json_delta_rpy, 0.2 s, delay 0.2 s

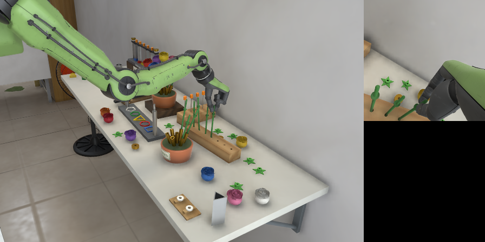R 677 -294 1002, -3 0 -100, 94 -35 -3, 0, tips 16 37 124, 17 53 126, 6 44 65, -10 41 57. Base. Camera -199 -951 1492, 65 61 -45, 69 -72 2

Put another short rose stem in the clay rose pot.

{"arm": {"position": {"x": 0.7, "y": -0.2, "z": 11.0}, "rotation": {"roll": 0.0, "pitch": 0.0, "yaw": -0.3}}}
